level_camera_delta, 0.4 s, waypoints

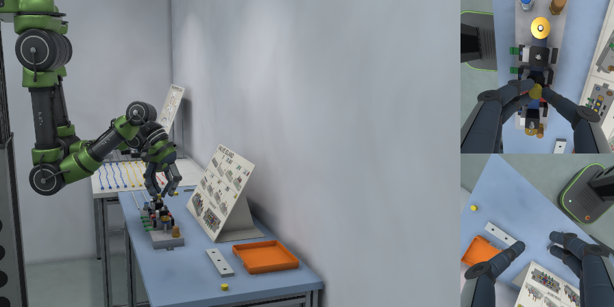R -200 413 1426, 0 100 0, -88 0 47, 35, tips 0 -26 146, 12 26 146, -12 26 147. L -262 522 1751, 1 100 0, 96 -1 29, 9, tips 0 14 144, 12 -13 146, -12 -13 146. Base. Camera 1453, 0 21 98, 100 0 0

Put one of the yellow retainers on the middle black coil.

R500500500500500500501t500500500i500500501m500500500 L500505502498499505491t500488496i500510496m500510496 B500500500
